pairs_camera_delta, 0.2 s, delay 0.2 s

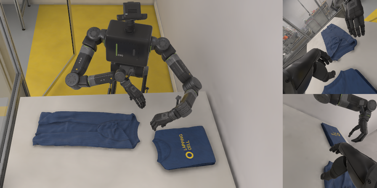R -26 50 1996, 6 71 70, 82 37 -44, 89, tips 15 -4 124, 21 98 125, 4 102 125, -13 102 122, -28 102 104. L 104 188 1817, -13 64 76, 99 9 9, 30, tips 15 -24 124, 21 -69 125, 4 -70 125, -13 -70 122, -28 -71 109. Base. Camera 2465, 8 -65 -76

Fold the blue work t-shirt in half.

R: position x=-4 y=+13 z=+1 rotation rx=+0.5 ry=-6.1 rz=-4.4 grip=-40 thumb thumb_x=+0 thumb_y=+23 thumb_z=+0 index index_x=+0 index_y=-20 index_z=+0 middle middle_x=+0 middle_y=-20 middle_z=+0 ring ring_x=+0 ring_y=-19 ring_z=+0 little little_x=+1 little_y=-19 little_z=+5 | L: position x=-33 y=+13 z=-3 rotation rx=-0.2 ry=+1.3 rz=+1.4 grip=-1 thumb thumb_x=-1 thumb_y=+1 thumb_z=+0 index index_x=+0 index_y=-1 index_z=+0 middle middle_x=+0 middle_y=-1 middle_z=+0 ring ring_x=+0 ring_y=+0 ring_z=+0 little little_x=+0 little_y=+0 little_z=+0 | base forward=+0 left=+0 turn_left=+0.0
